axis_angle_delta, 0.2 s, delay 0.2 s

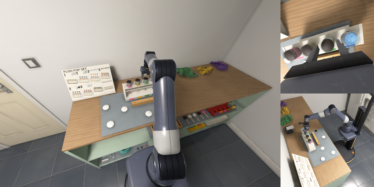R 701 -128 217, 26 0 -96, 1 -100 0, 60. Base. Head -17 46. Camera 19 130 744, 67 -20 -72, -28 -96 0

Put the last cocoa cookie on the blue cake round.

position: -4.5 -2.9 0.4; rotation: 0.11 -0.97 0.21 0.1
base: 0.0 0.0 0.0
